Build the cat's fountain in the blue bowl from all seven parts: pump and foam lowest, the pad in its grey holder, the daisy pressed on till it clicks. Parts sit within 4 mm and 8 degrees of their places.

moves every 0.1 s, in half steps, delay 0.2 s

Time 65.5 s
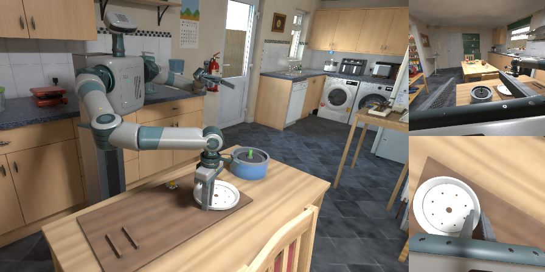C522 R511643428500600500454500411016e426575433 L530559572551507415416487448128e485588707

R498486501
R499460503
R510428517
R527404542501500497500
R544398567502498499500
R557402587502498499500
R565410596502496499500
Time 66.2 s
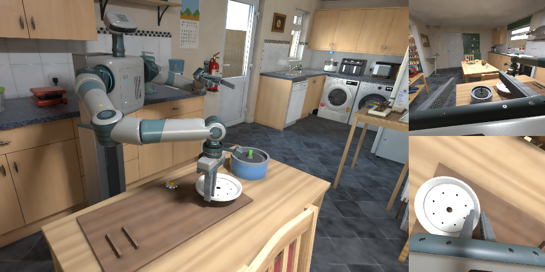C522 R516629435500600500455500411016e429570434 L530559572551507415416487448128e485588707

R567416600
R562424591502498499500
R551436577503498498500
R534454554
R517474529
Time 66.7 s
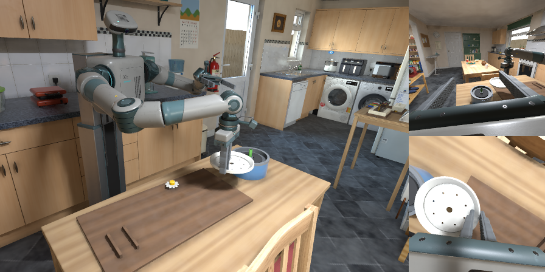C522 R528614451500600501456501410016e444562444 L530559572551507415416487448128e485588707

hold
hold
hold
hold
R512498521
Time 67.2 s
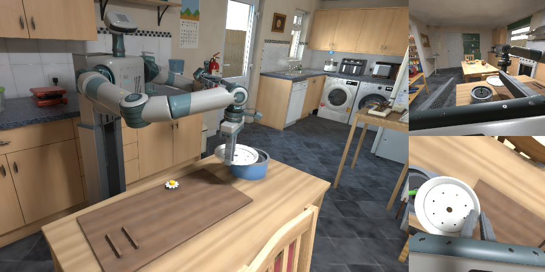C522 R531611455501600502457502410016e447560446 L530559572551507415416487448128e485588707

R527500542
R544500567
R554500582
R558500589
R559500590
R559500590
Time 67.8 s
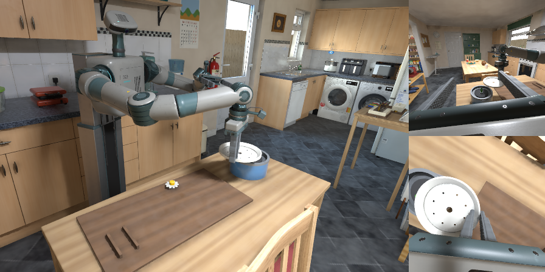C522 R538612465500600502456502410016e456559456 L530559572552507415416487448128e485588707

R557502590
R549510576
R537518560
R520524535
R507526517502500499500
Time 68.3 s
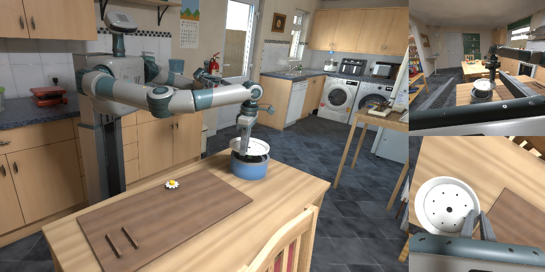C522 R550613483500600502456502410016e466557472 L530559573551507415416487448128e485588707

R499526503
R498522501
R498514501
hold
hold
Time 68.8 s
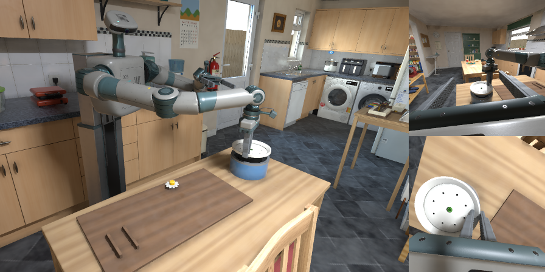C522 R553619486501600502456502410016e468560475 L530559572551507415415487448128e485588707

R495498499
hold
hold
R496500500
R497512499
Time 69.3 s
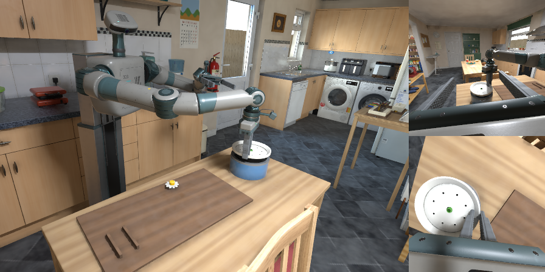C522 R553619486501600502456502410016e467560474 L530559572551507415416487448128e485588707

R497526499
R497532499
R497530499
hold
hold
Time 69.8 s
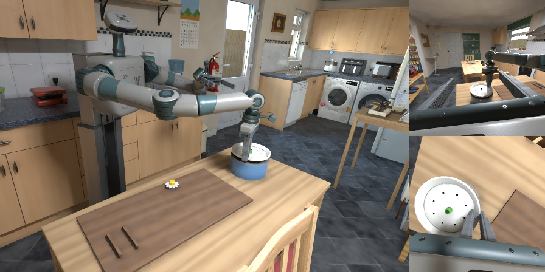C522 R553624486500600502456502410016e467563475 L530559572551507415416487448128e485588707

R496502500
hold
hold
R496502500500500500529
hold
hold
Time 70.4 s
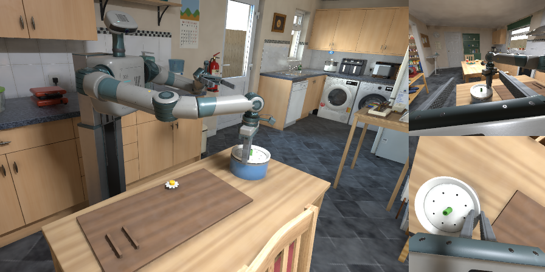C522 R553625486501600502456502410016e467563475 L530559572551507415416487448128e485588707

hold
hold
R497496499
R497492499
R495470499
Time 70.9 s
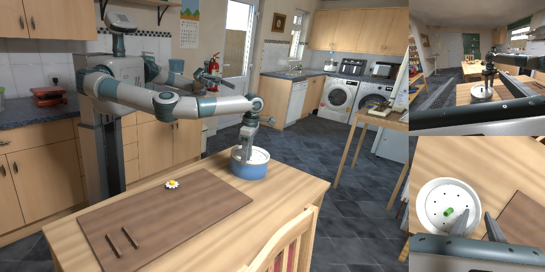C522 R553625486501600502456502410045e467563475 L530559572551507415416487448128e485588707

R486448496498500497500
R465446488496502493500
R441458481494504490500
R419476473493504488500
R398492467492504486500
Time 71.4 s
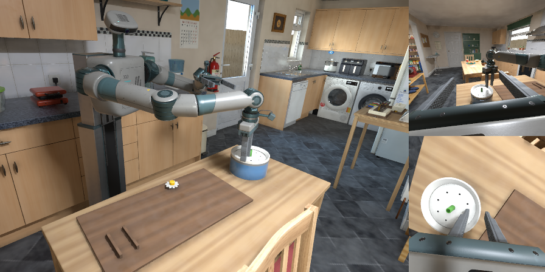C522 R551619485503600500456501410045e463561467 L530559573551507414415487448128e485588707

R384502463491504484500
R370510460490506483500
R363512459489506481500
R359512457489506481500
R359512457489504481500
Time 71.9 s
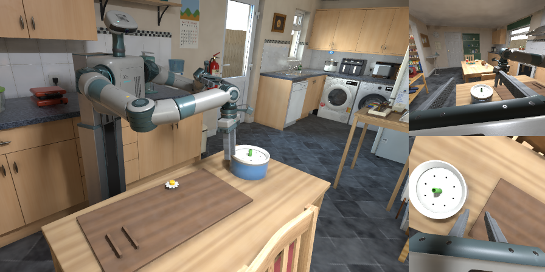C522 R530617479515599493453500412045e442567443 L530559572551507414415487448128e485588707

R359512457490504483500
R359514457490506483500
R359514457490506483500
R362512458489506481500
R363512459489506481500
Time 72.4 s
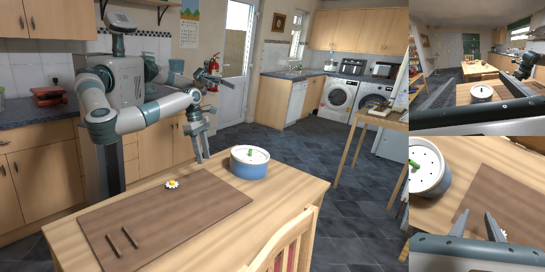C522 R499620469529594483450500414045e415571426 L530559572551507414415487448128e485588707

R367510459490506483500
R385508465491504484500
R409506474491502489500
R443504485494502494500
R471502494
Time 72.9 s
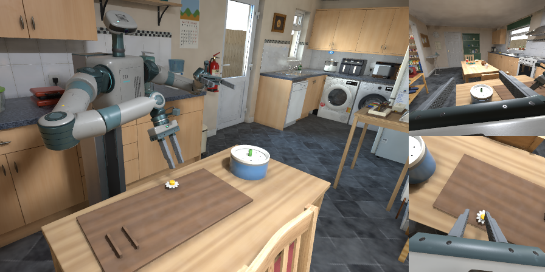C522 R476622462540588476447501415045e388571418 L530559572551507414415487448128e485588707

hold
hold
hold
hold
R509516492
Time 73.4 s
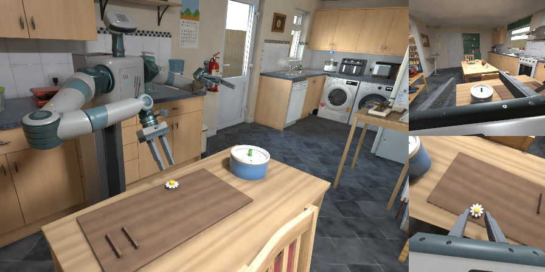C522 R471623461541587474447500416045e384571417 L530559572551507415415487448128e485588707

R522536482
R536558474
R538568473
R530566480
R516556491
R505536497
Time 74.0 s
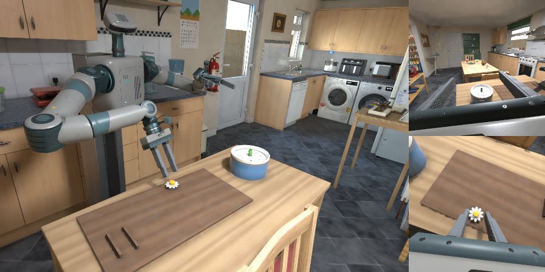C522 R477632457541588474446500416045e385576418 L530559572551507415416487448128e485588707

hold
hold
hold
hold
R498498501500500500460
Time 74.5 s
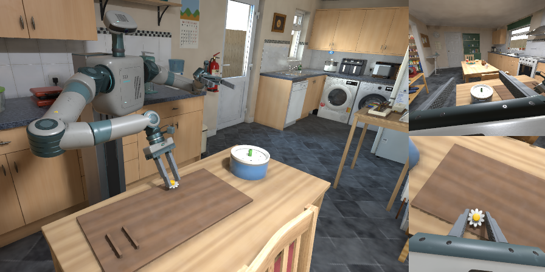C522 R478638456541587474446500416045e385578419 L530559572551507415416487448128e485588707

R498498501500500500460
R498498501500500500460
hold
R498494501e501494497
R499472503499498498500e502484496
R506448506499496498500e511474496
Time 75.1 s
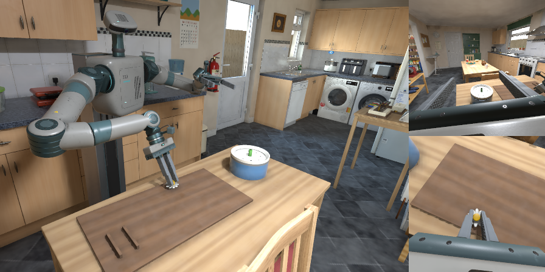C522 R478638456541587474446500416020e385578419 L530559572551507415416487448128e485588707

R533430520500490500500
R562426538501486502500
R592436555501482502500
R610448566500480500500
R617456571499478498500
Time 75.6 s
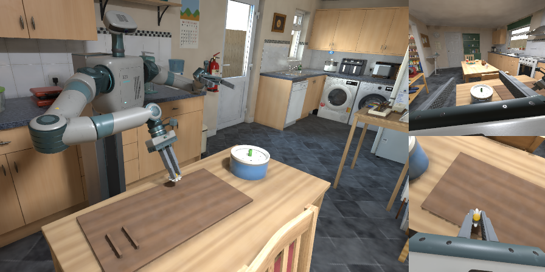C522 R484628459542587476451500413020e394574420 L530559572551507415416487448128e485589707

R618460572499478498500
R618460572499478498500e619490549
R618460572499478498500
R618460572501478497500
R618462572502478499500
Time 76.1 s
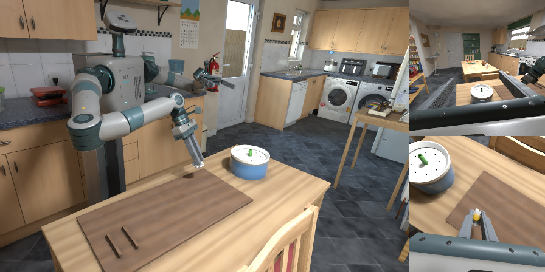C522 R508619473545588482465499406020e419573428 L530559572551507415416487448128e485588707

R620460571501478497500
R618462572499478498500
R617462571499480498500
R611464567499480498500
R593468557501482497500
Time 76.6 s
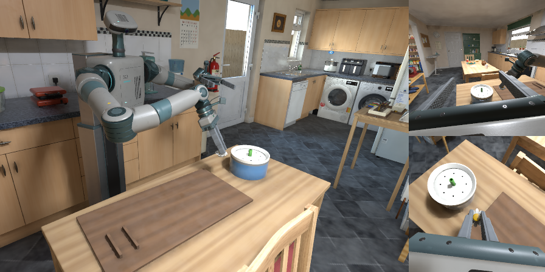C522 R533612487547588490480499402020e440569441 L530559572552507415416487448128e485588707

R572474544501486497500
R543482526
hold
R504496502
hold
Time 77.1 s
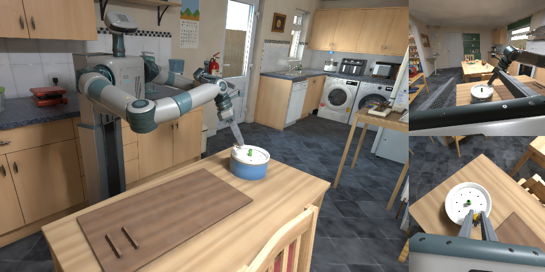C522 R550607497548588495490500401020e451566451 L530559572551507415416487448128e485588707

hold
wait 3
R498498497
R497498495
hold
R496498498
